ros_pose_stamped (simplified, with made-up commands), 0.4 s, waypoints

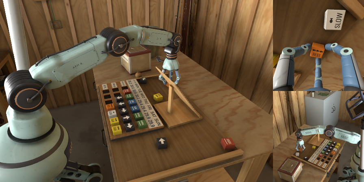R 633 235 40, 1 1 -100, 100 1 1, 44, tips 0 -30 146, 26 15 146, -26 14 147. Base. Camera 200 -645 586, 21 82 -53, 96 -27 -4
pose: {position: {x: 0.6325, y: 0.2353, z: 0.0397}, orientation: {x: 0.702, y: 0.712, z: 0.008, w: 0.002}}
gripper: {position: 0.0436}
thumb: {thumb_x: 0.0000, thumb_y: -0.0301, thumb_z: 0.1462}
index: {index_x: 0.0257, index_y: 0.0149, index_z: 0.1463}
middle: {middle_x: -0.0258, middle_y: 0.0145, middle_z: 0.1467}
base: {forward: 0.0000, left: 0.0000, turn_left: 0.000}

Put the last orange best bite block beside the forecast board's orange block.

pose: {position: {x: 0.6324, y: 0.2354, z: 0.0420}, orientation: {x: 0.697, y: 0.717, z: 0.009, w: 0.002}}
gripper: {position: 0.0255}
thumb: {thumb_x: 0.0000, thumb_y: -0.0253, thumb_z: 0.1456}
index: {index_x: 0.0196, index_y: 0.0114, index_z: 0.1448}
middle: {middle_x: -0.0192, middle_y: 0.0111, middle_z: 0.1453}
base: {forward: 0.0002, left: 0.0000, turn_left: 0.000}
